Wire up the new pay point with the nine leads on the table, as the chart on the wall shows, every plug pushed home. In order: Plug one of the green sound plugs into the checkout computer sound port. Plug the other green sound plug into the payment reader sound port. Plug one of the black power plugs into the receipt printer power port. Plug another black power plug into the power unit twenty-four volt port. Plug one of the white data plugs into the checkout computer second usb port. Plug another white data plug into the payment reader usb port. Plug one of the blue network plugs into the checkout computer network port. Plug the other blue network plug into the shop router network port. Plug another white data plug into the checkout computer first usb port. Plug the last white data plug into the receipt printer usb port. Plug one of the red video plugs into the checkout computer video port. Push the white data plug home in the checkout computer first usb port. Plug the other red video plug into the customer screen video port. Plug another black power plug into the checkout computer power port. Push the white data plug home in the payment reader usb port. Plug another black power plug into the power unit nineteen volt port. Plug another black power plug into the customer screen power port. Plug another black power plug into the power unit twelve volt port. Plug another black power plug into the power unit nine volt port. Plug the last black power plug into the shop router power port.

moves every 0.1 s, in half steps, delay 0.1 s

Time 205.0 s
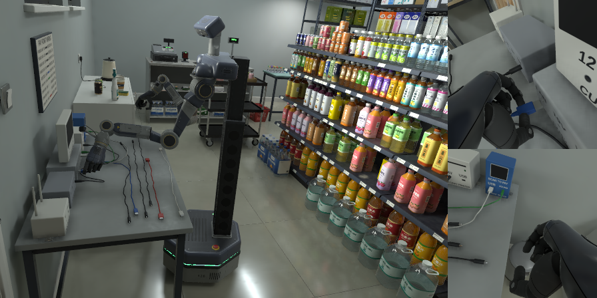C521 R385644756502594466400500493013t517527606i517567607m507544574r490540566l479539560e459648752 L359676583466593489479504598004t518467607i518442608m506455563r490456556l478458551e448640627

hold
hold
hold
L501498498502496501500
L500498497503492502500
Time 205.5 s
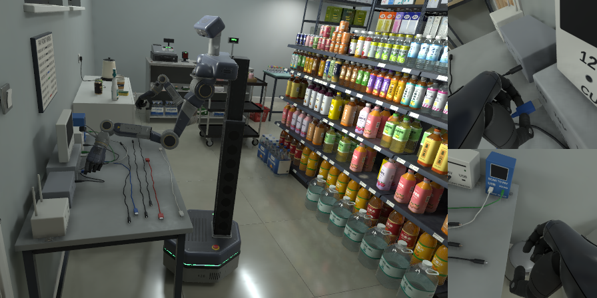C521 R385644756502594466400500493013t517527606i517567607m507544574r490540566l479539560e459648752 L359676583466593489477503597004t518467607i518442608m506455563r490456556l478458551e448640627

L498498496
L497498498
L497498498
L496498499
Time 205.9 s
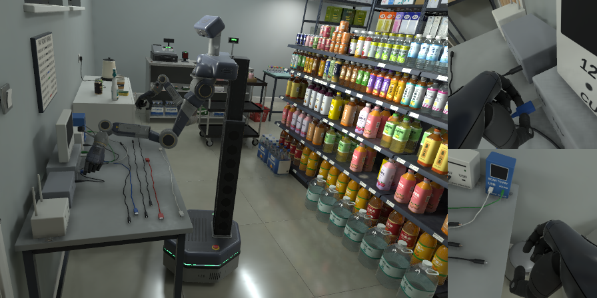C521 R384644756502594466400500493013t517527606i517567608m507544574r490540566l479539560e459648751 L358676582465593489475502597004t519467607i518442608m506455563r490456556l478458551e447639626

L496498499
L494498498t500490495i502511494
L491498496t501488494i503513492
L490498497t501486493i503515491
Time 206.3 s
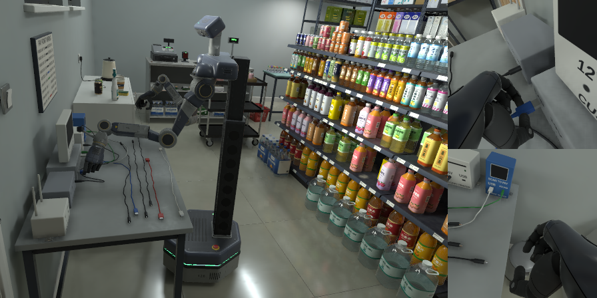C521 R385644756502594466400500493013t517527606i517567608m507544574r490540566l479539560e459648752 L357676582466593489475502597004t517467607i518442608m506455563r490456556l478458551e446638626

L490496497t502484491i503516489
Lt503482489i504518488
Lt503480488i503520486
Lt504480488
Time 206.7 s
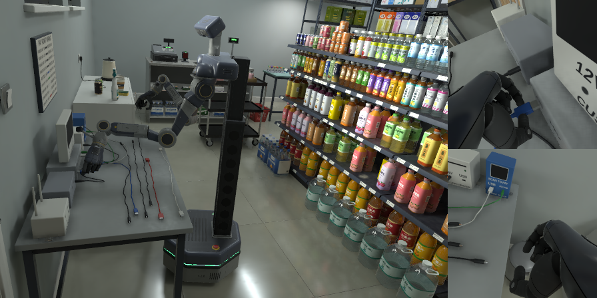C521 R385644756502594466400500493013t517527606i517567607m507544574r490540566l479539560e459648752 L357676582466593489475502597004t516467607i519441608m506455563r490456556l478458551e445638626

hold
hold
L499496502
L505496504
L511498505
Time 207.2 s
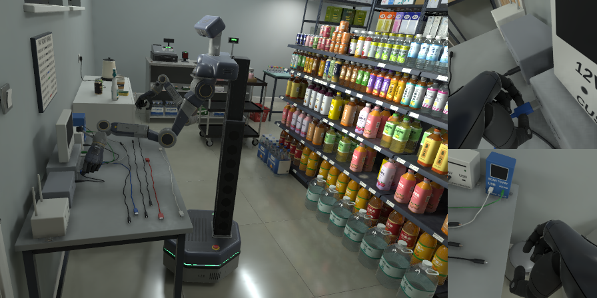C521 R385644756502594466400500493013t517527606i517567607m507544574r490540566l479539560e459648752 L357676582465593489475502597003t517467607i519442609m506455563r490456556l478458551e446638626

L516498504t503484491i502516489
Lt503489494i502512493m500500499r499500499l500500499
Lt503491495i501510494
Lt502491496
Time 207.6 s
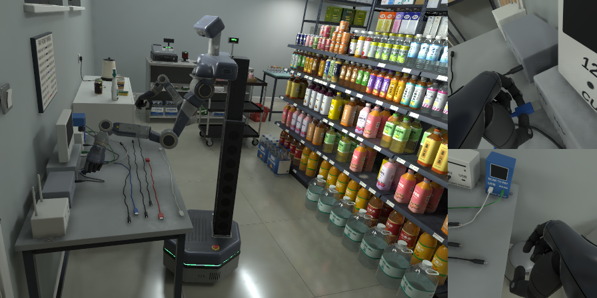C521 R385644756502594466400500493013t517527606i517567607m507544574r490540566l479539560e459648751 L359676582465593489475502597003t518467606i523442609m506455562r490456555l478458550e447639627

L502500501
hold
hold
hold
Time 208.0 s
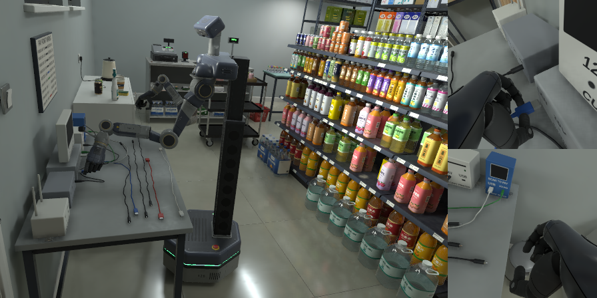C521 R384644756503594466400500493013t517527606i517567608m507544574r490540566l479539560e459648751 L359676583465593489475502597004t518467607i519442609m506455562r489457555l478458550e448639627

L503498502
hold
hold
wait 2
L500498497503500500500
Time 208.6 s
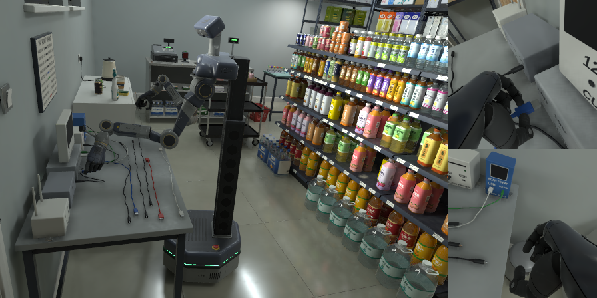C521 R385644756502594466400500493013t517527606i517567607m507544574r490540566l479539560e459648752 L359676583465593489475502597004t518467607i519442609m506455562r489457555l478458550e448640627

L495498496
L495498496503502500500
L497498498
L497498498
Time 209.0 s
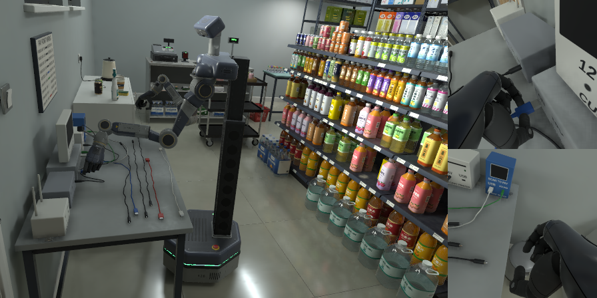C521 R384644756502594466400500493013t517527606i517567607m507544574r490540566l479539560e459648752 L358676582466594491476500597004t518467607i519442609m506455562r489457555l478458550e446639626

L497498498
L496498499t503491495m500500501r500500501l501500501
L494498498
L494498498
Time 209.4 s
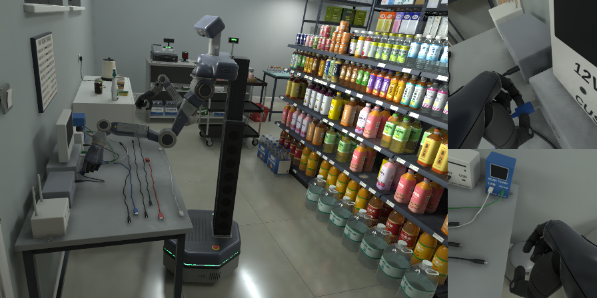C521 R385644756502594466400500493013t517527606i517567608m507544574r490540566l479539560e459648752 L357676582466594491476500597004t519467607i519442608m506455562r490457555l478458551e445638626

L494498498t502490495
L494498498t502488494i502512493
Lt502486492i502514491
Lt502484491i502516489
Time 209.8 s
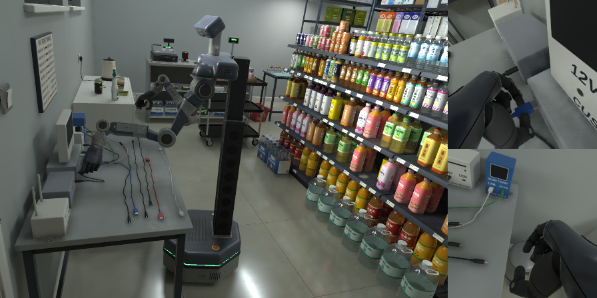C521 R385644756502594466400500493013t517527606i517567608m507544574r490540566l479539560e459648752 L356676581466594491476500597003t519467606i521442609m506455563r490457556l478458551e444637626

Lt502482490i501518487
Lt504480489i503519487
hold
R503498500 L501498498i504519487
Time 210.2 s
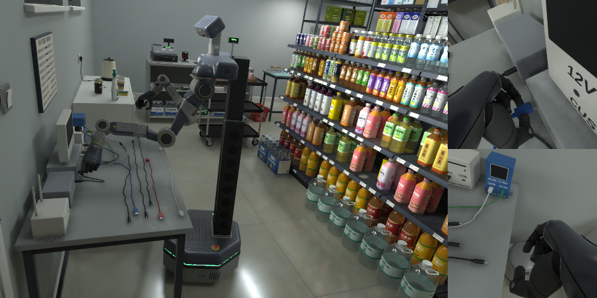C521 R385644756502594466400500493013t517527606i517567607m507544574r490540566l479539560e459648752 L355676582466593491476500597003t519467607i518442608m506455563r490457556l478458551e444637626

Lt503480488
Lt503477485i505521484
L497496500t503475484i505523483
L493496500t503474483i506524482
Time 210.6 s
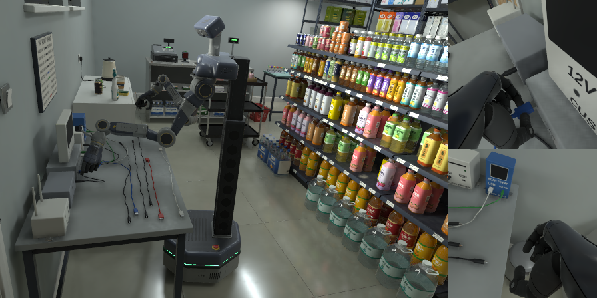C521 R385644756502594466400500493013t517527606i517567608m507544574r490540566l479539560e459648752 L355676582466594491476500597003t519467607i518442608m506455563r490457556l478458551e444637626

L490494500
L488494499
L486494499
L484494498
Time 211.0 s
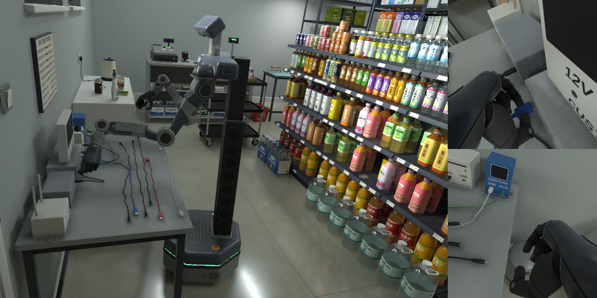C521 R385644756502594466400500493013t517527606i517567608m507544574r490540566l479539560e459648752 L355676582466594491475500597003t519467607i518442609m506455563r490457556l478458551e443636626

L482494497
L482494497
L482494497
L484494498
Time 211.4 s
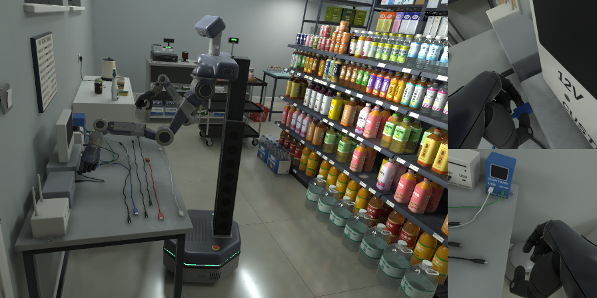C521 R385644756502594466400500493013t517527606i517567607m507544574r490540566l479539560e459648752 L353676581467594491475500597003t518467607i518442609m506455563r490457556l478458551e441635625

hold
Lt503474482i506525481
hold
hold
L496496502
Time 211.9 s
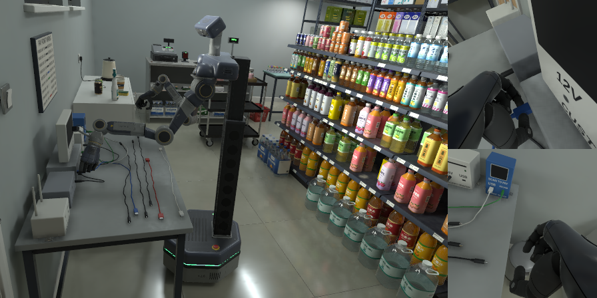C521 R385644756502594466400500493013t517527606i517567607m507544574r490540566l479539560e459648752 L353676581466594491475500597003t517467607i518441609m506455563r490457556l478458551e441635625

L505496504
L508496503
L509498504
hold
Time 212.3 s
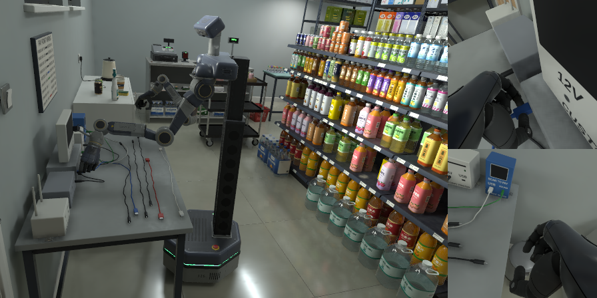C521 R384644756503594466400500493013t517527606i517567607m507544574r490540566l479539560e459648752 L353675581465593491476500597003t517466607i518441609m506455563r490457556l478458551e443636626

hold
hold
hold
L500498503
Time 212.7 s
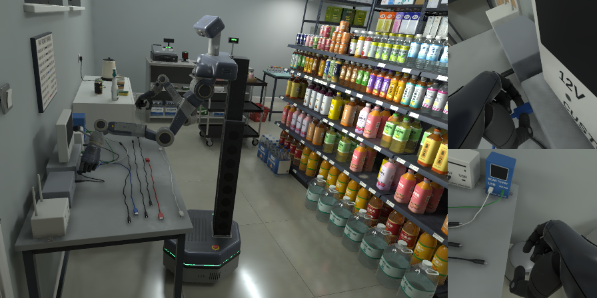C521 R384644756502594466400500493013t517527606i517567607m507544574r490540566l479539560e459648752 L354675581465593491476500597003t518466607i518441609m506455563r490457556l478458551e443636626

L494498501t502480487i504520486
Lt501493496i502508496
L496496499t500501500i500499500
Lt500502500i499498500
